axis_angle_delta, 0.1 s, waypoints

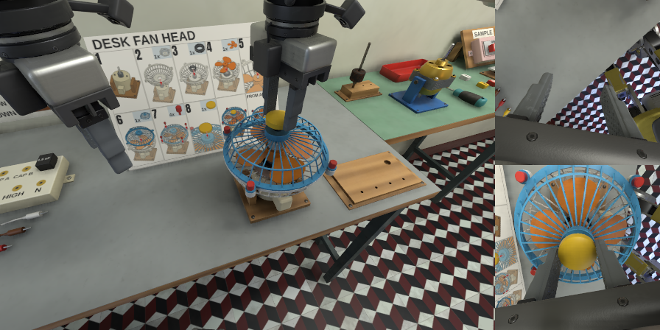R 422 -36 212, 0 0 -100, -81 -59 0, 42. L 313 190 227, 0 0 -100, -63 -78 0, 58. Base. Head 2 47. Camera 120 3 413, 68 3 -73, 4 -100 0

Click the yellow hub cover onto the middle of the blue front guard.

right position: 0.0 -0.1 -1.2; rotation: 0.60 -0.79 -0.13 0.1; gripper: 3.2
left rotation: 0.37 -0.91 -0.16 0.1
base: 0.0 0.0 0.0
head: -0.2 0.0
